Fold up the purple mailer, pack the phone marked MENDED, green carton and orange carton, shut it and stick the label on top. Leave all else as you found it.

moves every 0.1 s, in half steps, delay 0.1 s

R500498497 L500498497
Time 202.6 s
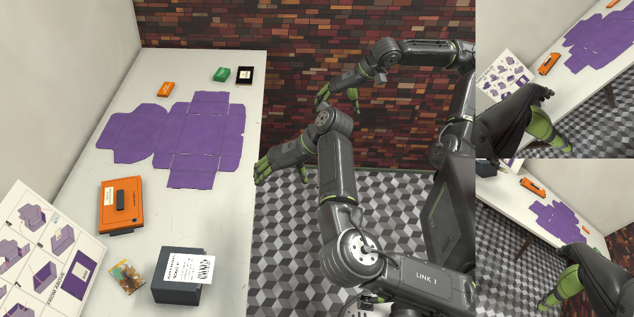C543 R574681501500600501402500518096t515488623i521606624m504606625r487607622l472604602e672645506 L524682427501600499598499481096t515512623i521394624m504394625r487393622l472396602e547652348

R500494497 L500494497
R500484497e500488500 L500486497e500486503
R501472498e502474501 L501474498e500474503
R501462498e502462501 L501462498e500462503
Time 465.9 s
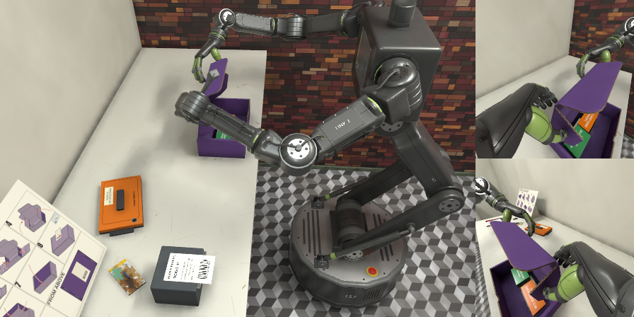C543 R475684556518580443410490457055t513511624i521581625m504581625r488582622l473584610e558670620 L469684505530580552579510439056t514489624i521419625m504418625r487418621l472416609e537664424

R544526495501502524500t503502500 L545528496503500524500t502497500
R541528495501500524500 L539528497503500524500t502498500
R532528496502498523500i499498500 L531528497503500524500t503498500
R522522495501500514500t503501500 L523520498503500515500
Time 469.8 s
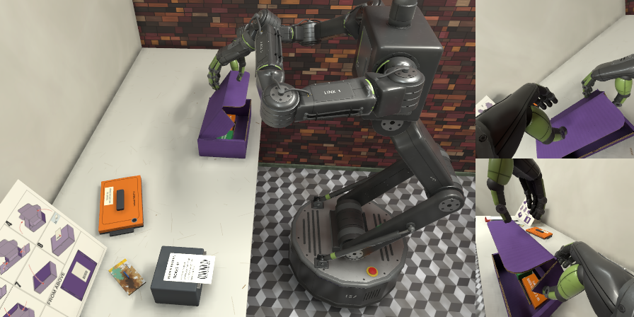C543 R485692555499583444415470457054t515512625i521581625m504581625r488582622l473584610e570678627 L489666527493600501599507489052t515487624i521420625m504419625r487419621l473417609e523641451

Rt500503499 L504510498
Ri500495500 L505522497
L507534495
L507540495
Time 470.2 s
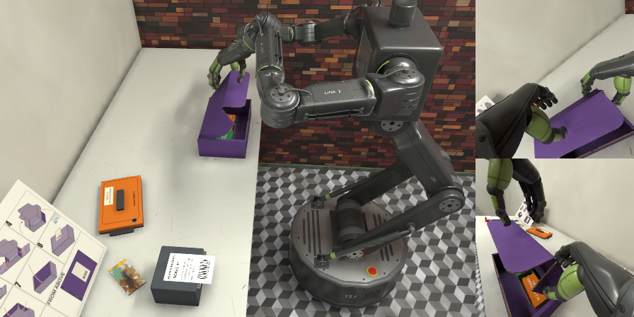C543 R485692555499583444415471457054t514513625i521581626m504581625r488582622l473584610e570678627 L490669527493600501599507489052t515487624i521420625m504419625r487419621l473417609e523641450

Rt501502500 L505540497
L504538498
Rt502502500 L501536498500500503500
R502496504 L498532499501502508500
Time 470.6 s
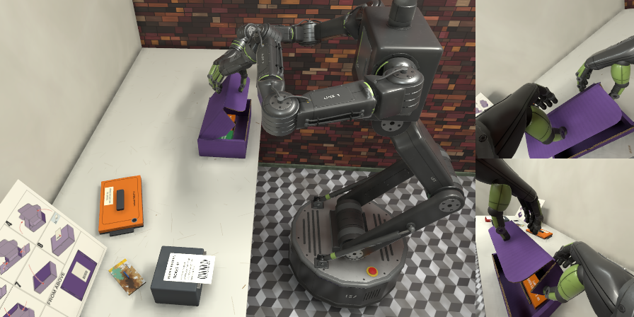C543 R485692555499583444415471457053t514512624i521580626m504581625r488582622l473584610e570678627 L491678527493600501599507489052t515487624i521420625m504419625r487419621l473417609e524646449

R507498526502502501500i500498500 L498528499502502510500
R509498552502504501500t501501500i500498500m500494500r500494500l500495500 L501526498501500508500
R506486565504508501500i500501500m500488500r500488500l500489500 L503528497t500499500
R503476562508514499500t500499500m500488500r500488500 L503532497500500503500
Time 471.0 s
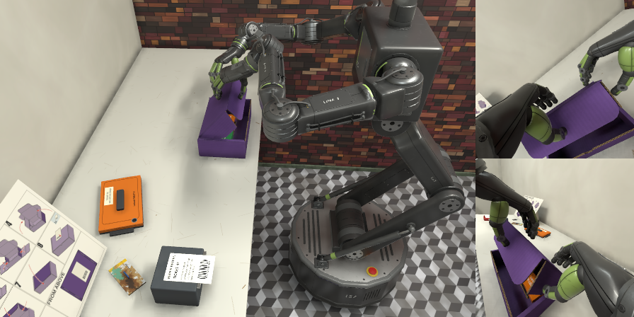C543 R486692561498583445414470458050t515514624i521577626m504580625r488581622l473583610e573677630 L490684527487599501598513488053t515488624i521420625m504419625r487419621l473417609e524650448

R505472541512522502500t500501500i500499500m500492500r500492500 L503530497e503512497
R511476517515526504500t500509499i500493499m500502499r500498500l500497500 L504526495e503508497
R518478507518528507500t500505500i500495500m500496500r500496500l500496500 L503514497t500496501
R518478507518530507500t500512500i500489500l500496500 Lt500495501
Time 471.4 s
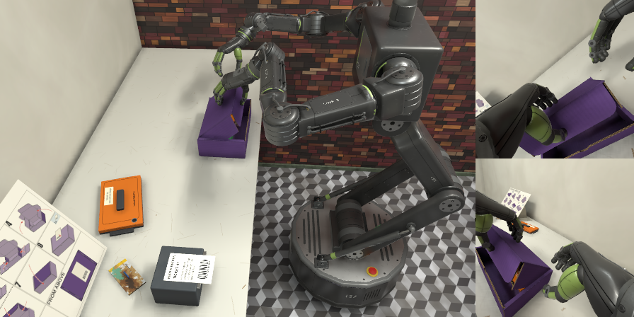C543 R487688571489588453409472469042t515515624i521575625m504569625r488569622l473573610e579672636 L491690527487599501598513488055t515490624i521420625m504419625r487419621l473417609e525653447

R518478507518530507500t500510500i500496500m500496500l500496500 Lt500496500r500504500l500503500
R516478509516530509500t500504500i500495500m500497500 L500500497t501493500i500503500m500501500r500506500l500506500
R516478509516530509500t500504500i500497500 Lt501492499i500504500m500502500l500505500
R515480507518530507500t500504499i500496499
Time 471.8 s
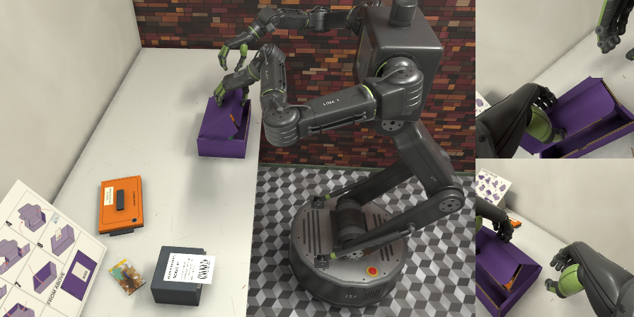C543 R490683575473592471406469489025t515526624i521567625m504565625r488566622l473568610e582670638 L491691527487599501598514488054t515488625i521420625m504419625r487423621l473421609e525653447

R514478509519530508500t501513497i500493498m500496499
R515478507519528508500t500502500i500498500m500499500e481498492
R515478507518528507500t500505499i500497500m500498499 Lt500496500i500502500
R514480509516530509500t499495502i500503502m500502501 Lt500497500i500501500m501500500
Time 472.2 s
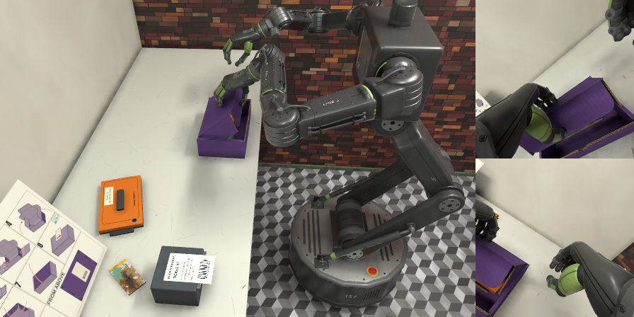C543 R493679577464593489407464503013t516534623i521561624m504563625r488566622l473568610e579670637 L491691527486599502598514488052t515487624i521421625m504420625r487424621l473423609e525653447

R512482507515528507500m500502500 Lt500498500
R512484505513522506500i500503500 Lt500498500i499500500m500499500r501500500
R507488501509512502500 Lt500499500
Rt500499500
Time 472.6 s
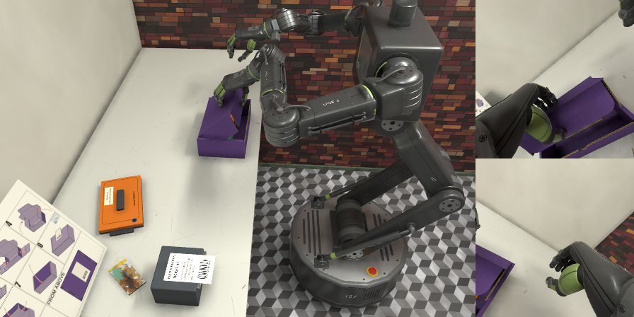C543 R495675580459591507411458518019t515530624i521564626m504564625r488566622l473568610e573671633 L491691527486599502598514488053t515488624i521421625m504420625r487424621l473423609e525653447

R501498498 Lr500499500
R501500498500500500500 Lt500496500i500501500
Lt500495500m500501500r499500500
L500502497
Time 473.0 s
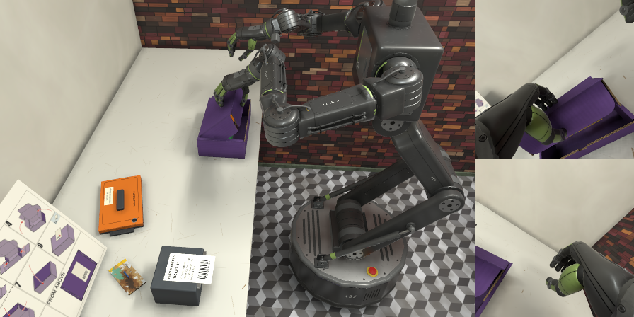C543 R495675580459591509411458519021t515529624i521565625m504565625r488566622l473568610e572671633 L491691527486599502598514488054t515489624i521420625m504419625r488423621l473423609e525653447

L504508498502498504500
L509518502501498508500
L513526503501500511500
L516532500503500513500t502496500i501501500
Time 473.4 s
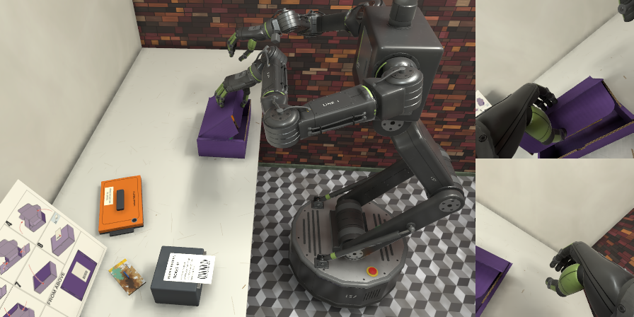C543 R495675580459591509411458519021t515529624i521565625m504565625r488566622l473568610e572671633 L492692527483599502598517489054t514489624i521420625m504420625r487423621l473423609e525655447

L514532499501500511500
L513528497501500508500t503493500
L508520499502500504500t502491500i500502500
Lt501490499m500502500
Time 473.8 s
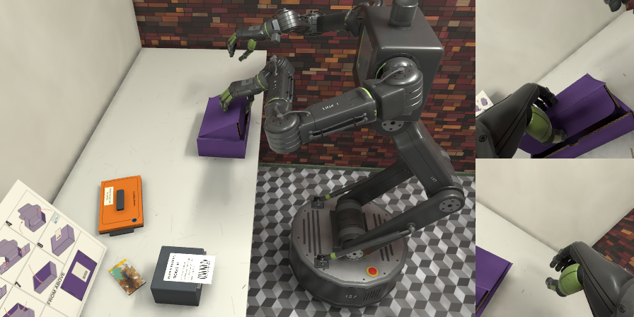C543 R495675580459591509411458519021t515529624i521565625m504565625r488566622l473568610e572671633 L494698527474597503596526489056t514490624i521421625m504419625r487423621l473423609e526659447

hold
hold
L506500500499500489500
L513500500497500479500t500492500
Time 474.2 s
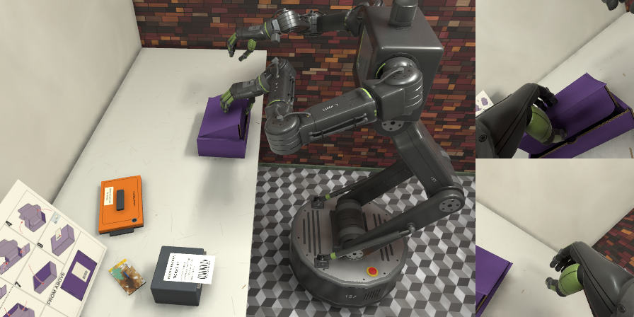C543 R495675580459591509411458519021t515529624i521565625m504565625r488566622l473568610e572671633 L495699528473596503596527489055t515489624i521420625m504418625r487423621l473423609e527660447

L517502501496500471500t500494500e495488509
R504496498 L520504501497500466500t500495500
L524506499497500466500t501496500i500504500m501505500l500501500
L528512498497500469500t500503500i500499500m501503500r500496500l500495500
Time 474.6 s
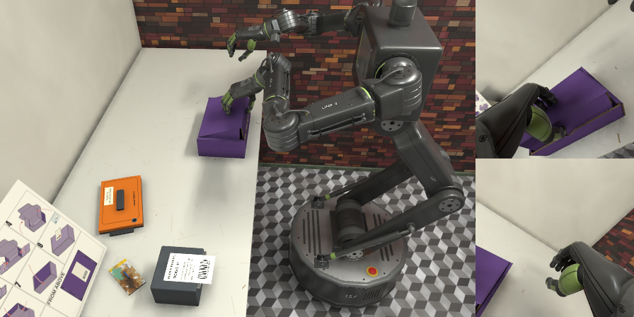C543 R495675580459591509411458519021t515529624i521565625m504565625r488566622l473568610e572671633 L498699528492600501599508489050t515484624i521420625m503417625r487423621l473423609e526658448

L527520496497500479500i500499500
L519518495498500490500i500498500m500502500l500495500
hold
L503502497501500498500
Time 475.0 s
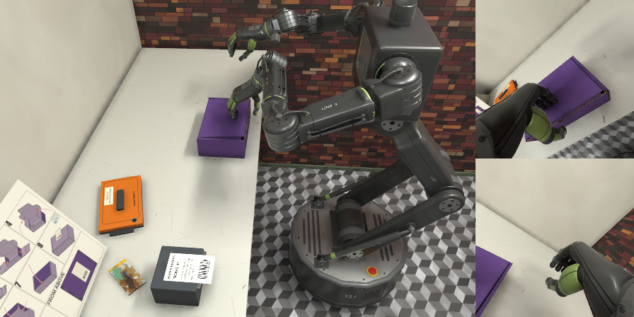C543 R495675580459591509411458519021t515529624i521565625m504565625r488566622l473568610e572671633 L503703528507600499599493489052t515486624i521420625m504419625r487420621l473418609e526660449

Lm500502500
hold
hold
L505502497
L505504497
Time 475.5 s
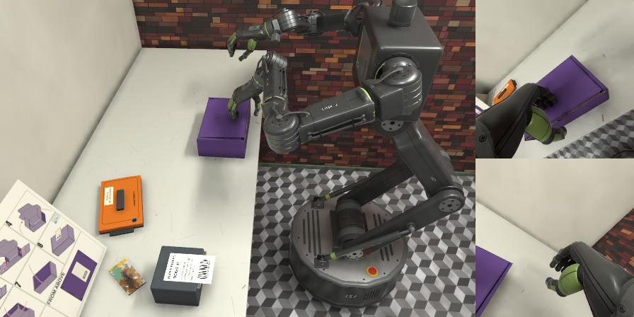C543 R495675580459591509411458519021t515529624i521565625m504565625r488566622l473568610e572671633 L503703528508600499599492489052t515487624i521420625m504420625r487419621l473417609e526660449

Li500501500
L503500497m499501500
L503500497500500497500m499500500
hold
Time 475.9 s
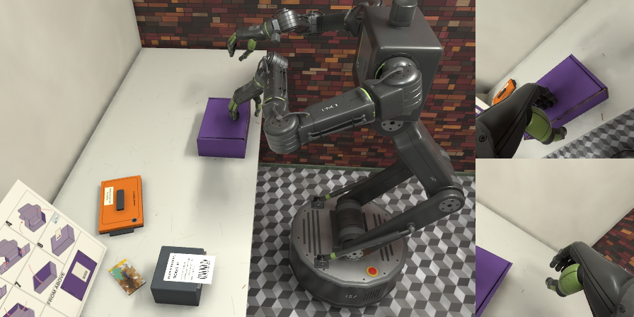C543 R495675580459591509411458519021t515529624i521565625m504565625r488566622l473568610e572671633 L504704527508600499599492489052t515487624i521419625m504421625r487419621l473417609e526660448

L501500498500500500500
Lm500499500
Lm501499500
hold
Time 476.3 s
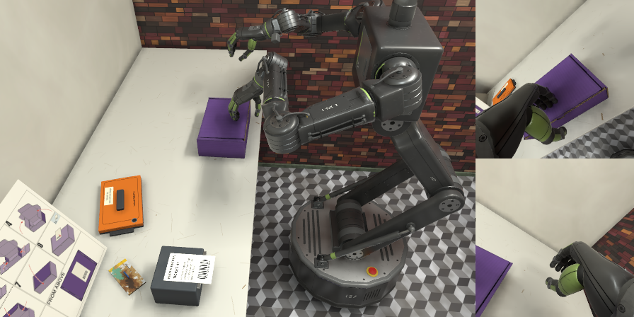C543 R495675580459591509411458519021t515529624i521565625m504565625r488566622l473568610e572671633 L504704527508600499599492489052t515487624i521419625m504420625r487419621l473417609e526661448

L503502497m501499500
L503504497m500499500
L503504497i500502500
L501504498
hold
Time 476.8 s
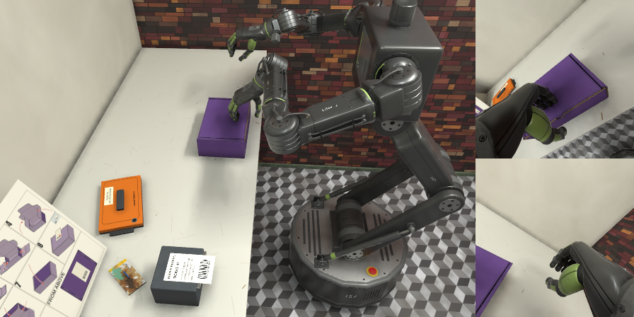C543 R495675580459591509411458519021t515529624i521565625m504565625r488566622l473568610e572671633 L504705527508600499599492489052t515487624i521420625m504419625r487419621l473417609e527661448

hold
R506502502500496497500 L504476495
R512508507501492493500 L506452487500502500500i499501500
R519512511501486490500 L519448453502506504500
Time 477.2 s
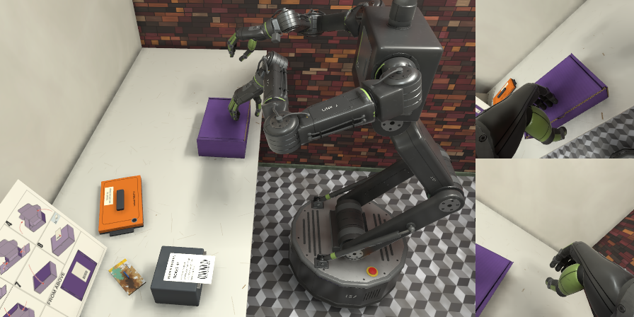C543 R496676581461592508410460516021t515529624i521565625m504565625r488566622l473568610e574670634 L504700526508600499599492489051t515487624i521421625m504419625r487419621l473417609e526659447

R524516515500484487500 L532458415502512507500i500499500
R526518516500482484500 L539468394502514507500e537480385
R524520518500482484500 L539472389502514507500
R523518519500482484500 L527476387502514507500
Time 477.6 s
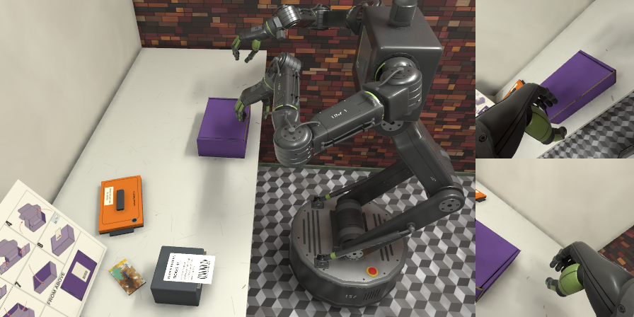C543 R501680584469595504405469505021t515529624i521565625m504565625r488566622l473568610e581668639 L511693509503600500598497480052t515487624i521420625m504419625r487419621l473417609e531656431

R523520519500482484500 L510482388502516507500
R523520519500482484500 L485488391502516507500
R523520519502482486500 L462494393502514507500
R523520519502482486500 L448498397501514508500
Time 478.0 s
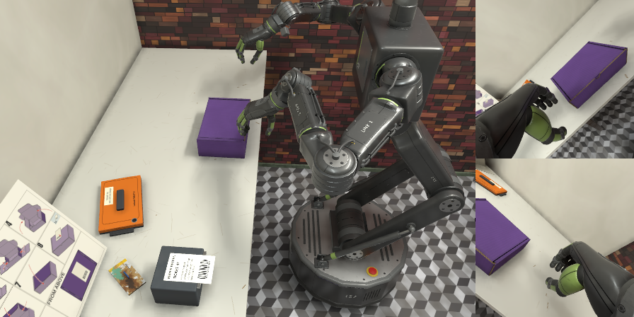C543 R507685589482598500402482490021t515529624i521565625m504565625r488566622l473568610e591662645 L509690482497600502595503468052t515487624i521420625m504419625r487419621l473417609e555651400

R521520518499482486500 L446500402501514508500
R518516515499486489500 L455498420502510507500
R514510512499490492500 L468498442502506504500
R508506506 L485498469500504503500
